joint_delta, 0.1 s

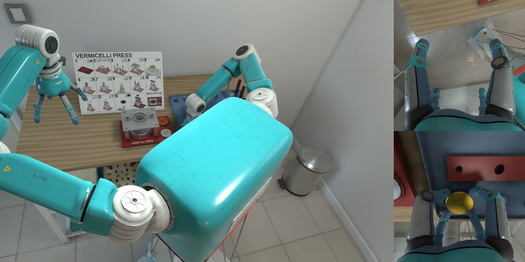R joints 73 65 -106 124 -115 57 69, 323 -278 20, 0 0 -100, -98 -22 0, 49, tips 0 -30 123, 32 0 123, 0 32 124, -31 0 124. L joints 98 57 -60 93 -72 109 -28, 449 207 410, 0 0 -100, 0 -100 0, 126, tips 0 73 123, 73 0 123, 0 -73 123, -73 0 123. Torso joints 484. Base. Camera -186 401 973, 39 -56 -73, -73 -67 12

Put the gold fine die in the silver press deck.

R501501500501501501500486t500503499i497500500m500495498r504500498 B500500500
